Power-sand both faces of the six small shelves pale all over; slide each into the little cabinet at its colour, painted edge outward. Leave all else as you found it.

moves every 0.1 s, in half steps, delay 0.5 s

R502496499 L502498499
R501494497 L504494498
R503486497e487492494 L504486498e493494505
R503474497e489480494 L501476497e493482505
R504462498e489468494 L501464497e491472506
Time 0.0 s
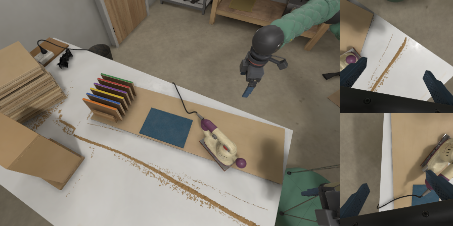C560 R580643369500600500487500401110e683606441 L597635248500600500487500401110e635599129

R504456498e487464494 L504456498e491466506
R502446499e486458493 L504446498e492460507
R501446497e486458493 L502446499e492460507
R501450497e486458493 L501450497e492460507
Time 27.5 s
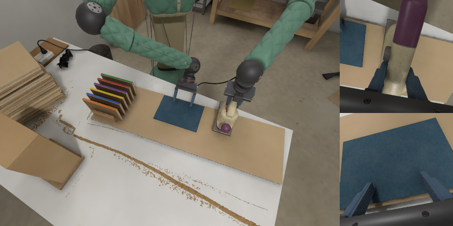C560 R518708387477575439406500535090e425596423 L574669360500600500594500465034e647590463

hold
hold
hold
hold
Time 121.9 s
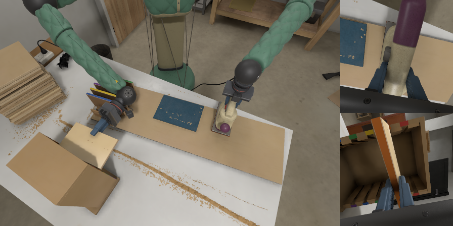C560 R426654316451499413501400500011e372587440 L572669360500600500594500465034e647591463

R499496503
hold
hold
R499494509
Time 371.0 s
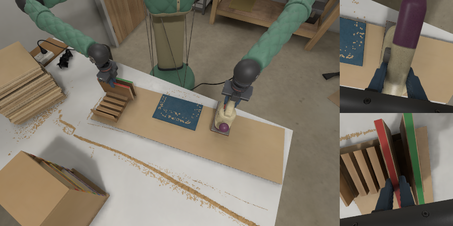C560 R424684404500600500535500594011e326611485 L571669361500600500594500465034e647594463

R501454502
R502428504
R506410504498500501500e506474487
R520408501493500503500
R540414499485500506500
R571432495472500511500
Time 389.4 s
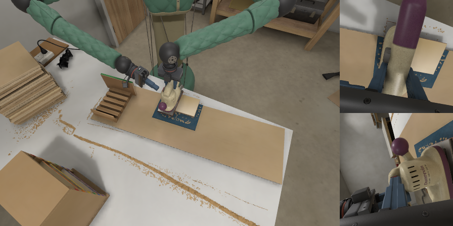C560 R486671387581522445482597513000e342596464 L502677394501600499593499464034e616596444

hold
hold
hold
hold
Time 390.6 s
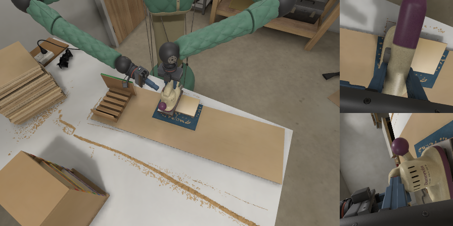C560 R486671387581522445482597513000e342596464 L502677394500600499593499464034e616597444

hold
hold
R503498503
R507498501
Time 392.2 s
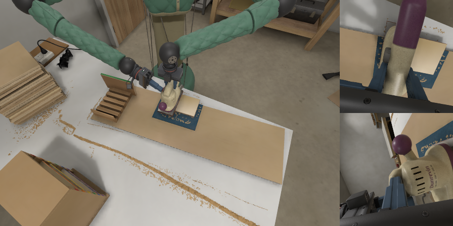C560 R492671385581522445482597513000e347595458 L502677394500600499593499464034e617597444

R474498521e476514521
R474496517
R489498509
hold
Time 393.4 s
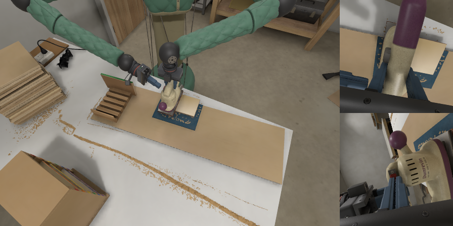C560 R489671391578523442482597514010e345592461 L502677394501600499593499464034e616596444

R510504556506546504512e563540447 L587478460500498500500e542498518
R520506550506544504500e582538437 L603486452e545502521
R530510548505546502512e599550430 L611488449e545504527
R540514546507544501500e612562431 L612488451e544504523
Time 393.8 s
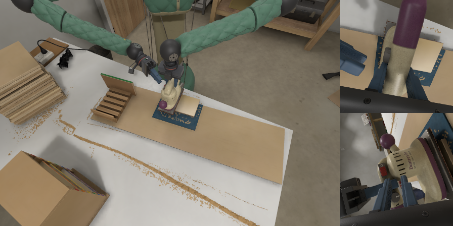C560 R489671402556528422484596523028e349594457 L505670393500600500593500464034e619594445

R545516542506542500513e619566437 L610486451e539504521
R550516542506542500500 L608486452499498498500e532508521
R549514541504540500513 L604488454e527506519
R534508530502528499500 L572488469e512508508
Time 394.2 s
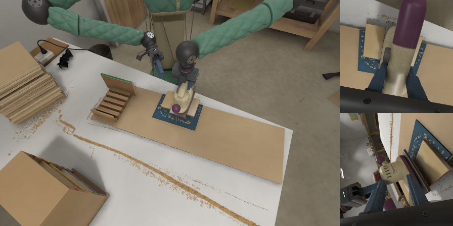C560 R492673413527534410491594533052e365603445 L526669383500600500593500464034e631593451

R516504517502516499500 L534486484e500508500
R506500510502510499500 L512486493e491506493
R504502509500508500500 L509486494e491506493
R506502510500506500500 L515488494500500500500e494508496
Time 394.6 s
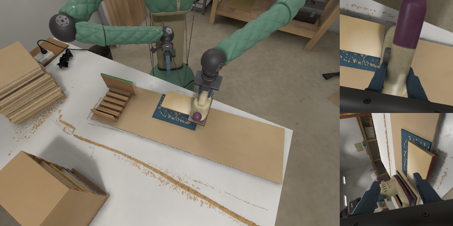C560 R502677421499539408501592539078e390618433 L549669373501600500594500465034e640593458

R510500509500506500500 L519486492e494502496
R511502511502508499500 L520488492e494504496
R521504515504506498500e547464477 L517488493e491506493
R525506518503504497500e586390457 L515488494e491508493
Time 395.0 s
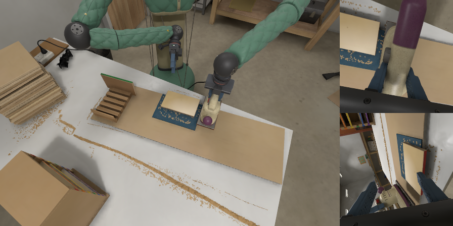C560 R505678424491540409505592540078e396622432 L555669370500600500594500465034e642593459

R512500513502506499500e608342456 L517486495e492506490
R497498508501514502509e602356469 L525486492e495508493
R504502516503522501500e599418484 L538486482e494502496
R519508525504526500512e609444492 L547486477e492502490
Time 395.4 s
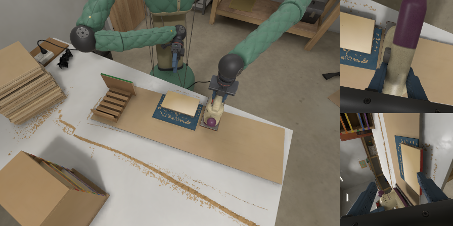C560 R508679426487542410507591541078e405622429 L559669367500600500594500465034e644593461

R518506523504520500500e587460497 L537486481
R510500515503514501500e547478498 L522486491
Re520496501
hold
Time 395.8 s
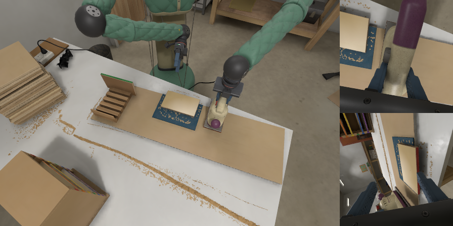C560 R511680428478542412511591540084e428595422 L566669365500600500594500465034e646593462

L496486502500500500500
hold
hold
L500488504
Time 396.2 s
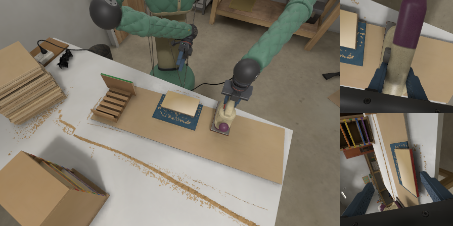C560 R513681432469543416515590541090e441590422 L572669362500600500594500465034e646592462

hold
R496498502
R496498502
hold
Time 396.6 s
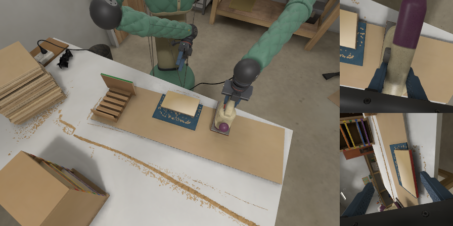C560 R513681432469544416515590541090e441590422 L572669361500600500594500466034e647592463

hold
hold
hold
hold
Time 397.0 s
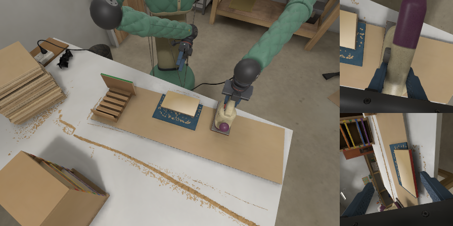C560 R513681431469544416515590541090e441590422 L572669362500600500594500466034e647592463

hold
hold
hold
hold
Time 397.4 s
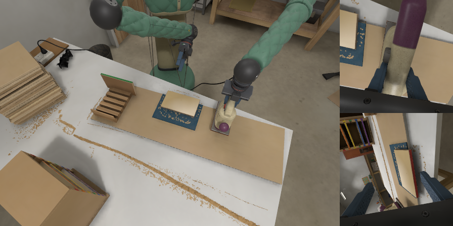C560 R513681431469544416515590541090e441590422 L572669362500600500594500466034e647592463

R503506492498500501500e518488501
R509516479496500500500e540472503
R518530458492502501500e544486502
R522544442491502504500e539514501
R525556429489502505500
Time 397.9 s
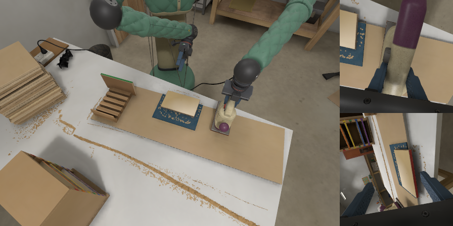C560 R513681431469544416515590541090e441590422 L572669362500600500594500466034e647592463

R526554427488500503500
R520546432490500502500
R511532437492500501500e506540500 Le487506488
R497518445e487530499
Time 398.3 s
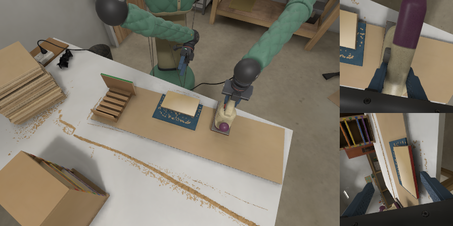C560 R517688423467539414514592536090e450588422 L572669362500600500594500466034e647593463

R484508450e479514496
R479502454500500500500e482500499
R481500458
R486496471
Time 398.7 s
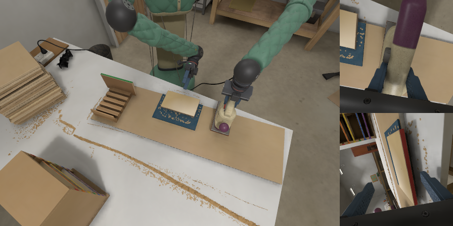C560 R522698407466531411512595529090e454595423 L571669362500600500594500465034e647593463

R492498486500500500469
R497494497
R498492501500500500460
R499492503500500500460
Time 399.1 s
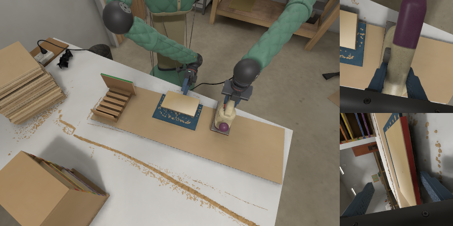C560 R518700397465531411511595529090e450595422 L571669362500600500594500466034e647593463

R499494503499500498460
R499494503499500498476
R497494503
hold
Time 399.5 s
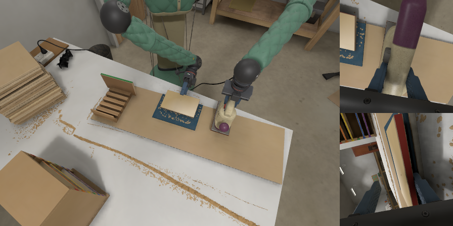C560 R518700395465531411511595529044e449594422 L572669362500600500594500466034e647593463

hold
hold
hold
hold
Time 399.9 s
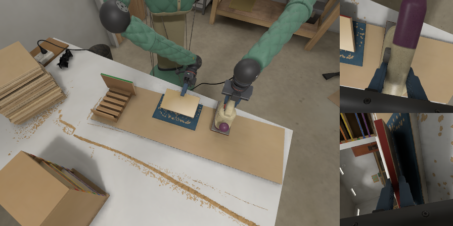C560 R518699395466531411512595529011e448594422 L572669362500600500594500466034e647593463

R496494502
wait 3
R499472507501496508500
R500448511506492519500e512454502
R503432512512486534500e526426507
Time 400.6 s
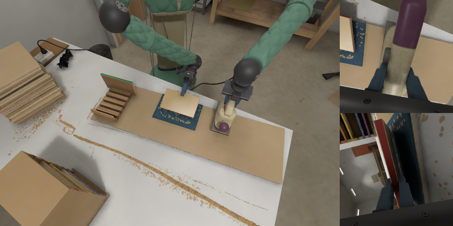C560 R517699394466531411512595529011e448593422 L572669362500600500594500466034e647593463

R503428512517480547500e535412512
R501432508524476564500e546406518
R499438503526474576500e557402524
R499446503529472581500e564406530
R497450503529472583500e566416534
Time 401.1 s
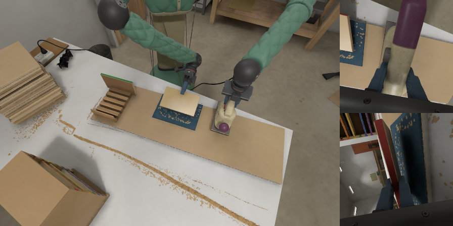C560 R518692395466531411501595533011e450583423 L572669362500600500594500466034e647592463

R496454502528472586500e538442524
R496464502528472586500e507480508
R496480502529472583500e505498502
R496490502530470585500e506504500
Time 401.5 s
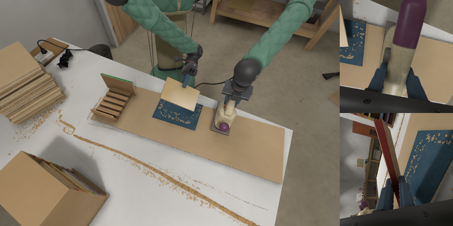C560 R518680396468531411451575544011e461561428 L572669362500600500594500466034e647593463

R499504503530470585500e503524492
R500516504530470585500e499538487
R500532504529470583500e505550485
R497544503527472584500e513560484
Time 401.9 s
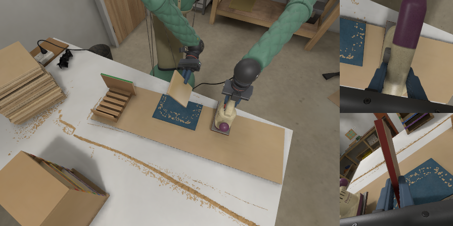C560 R518672397467531411411521540011e465550432 L572669362500600500594500466034e647593463

R499552503528472586500e515566483
R499556503529472583500e506568483
R497556503530472580500e500570483
R497552503527474571500e503568486
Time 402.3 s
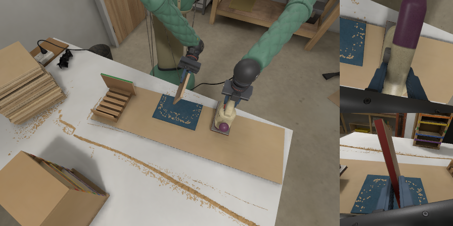C560 R518674397468531411411457517011e465554431 L572669362500600500594500466034e647593463

R498548505519480553500e497570486
R499540503511488532500e490570487
R497532503504496516500e480566487
R499524503500498506512e483556490
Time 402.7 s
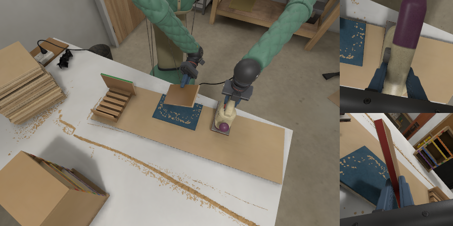C560 R518687396467531411453412487011e467567428 L572669362500600500594500466034e647593463

R497514503
R497500499500500500540
R497498499499500498530
R497496499499500498539
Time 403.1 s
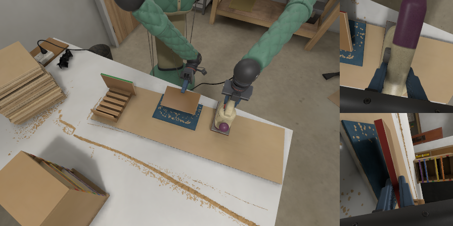C560 R518697397468531411488405471011e464578425 L572669362500600500594500466034e647592463

R497496499
R497496499500500500515
R499496507
R504494520
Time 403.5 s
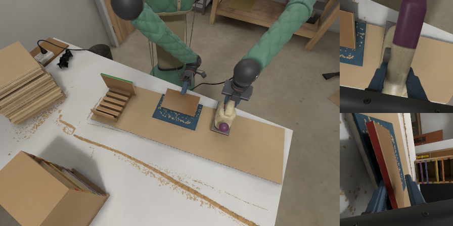C560 R518700396467531411489405471053e463582424 L572669362500600500594500466034e647593463

R515490542
R528486558
R543478564502500499500
R557470565506500498500
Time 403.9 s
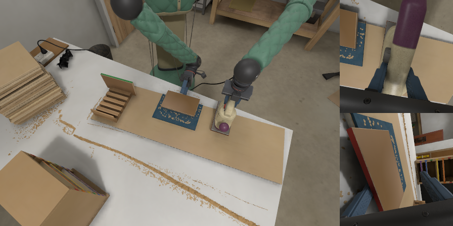C560 R518700396468531411489405471090e462582424 L572669362500600500594500466034e647593463

R563464561506500498500
R564464558506500498500
R555468551506500498500
R542476539
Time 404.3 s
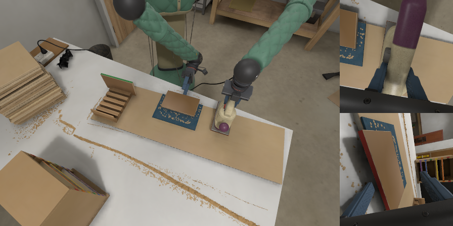C560 R521699403468531411489405471090e466582425 L572669362500600500594500466034e647593463

R522484523502500499500
R509490511
hold
R499498503
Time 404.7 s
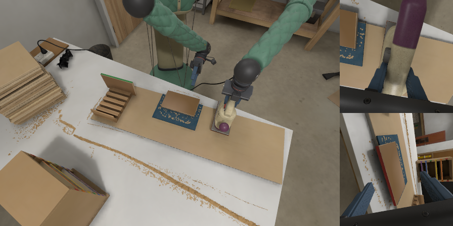C560 R535692416468535412488406467090e474581427 L572669362500600500594500466034e647593463

hold
hold
R491494499500496500497 L490486506
R479490491499490498480 L481486512
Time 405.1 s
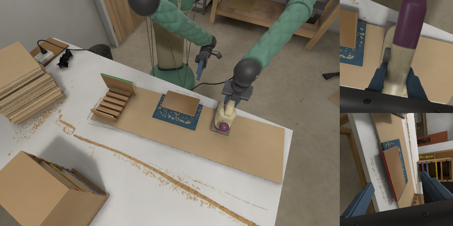C560 R541689421469537413487407465090e478581428 L571669362500600500594500466034e646593462

R451478475497474499500 L463486521
R423468460494458500475 L448486532
R402460449493444499500 L427488543
R397460449493440499479e385404503 L420488548
R418466458496450500500e364448499 L430488541
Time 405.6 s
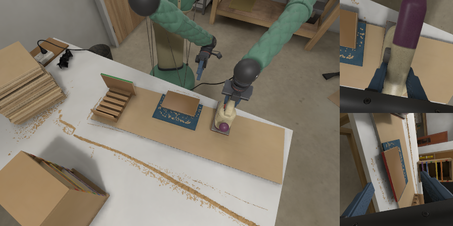C560 R540689421470537412488407465084e476579428 L571669362500600500594500466034e646593462

R439474466496460502500e337498493 L444488533
R451478470496464500500e319528496 L455490527
R456478466495464498486e313532507 L453490528
R465476456495458498500e319530522 L445490535
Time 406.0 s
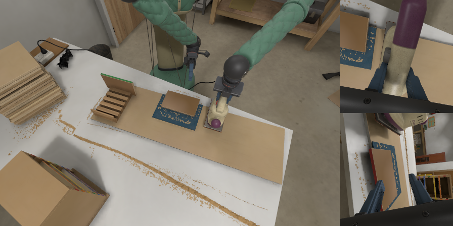C560 R524683411501533406498406467037e457559428 L559669369500600500594500466034e644593460

R475474450494450496493e332526533 L439490540
R494474438493442494500e339540539 L441492537
R514476428493436494500e342576542 L448500532
R526482425494440496495e364608538 L461510522
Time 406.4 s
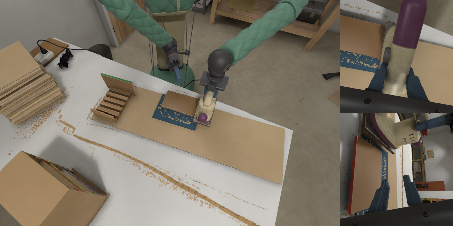C560 R512678404526531409507405470028e430558427 L548669375500600500594500466034e642593459

R532488435495452498500e407624527 L477518513
R540490449497468497500e451612511 L492520507
R547492466e493580494 L500520506
R546490481499496498500 L503510503
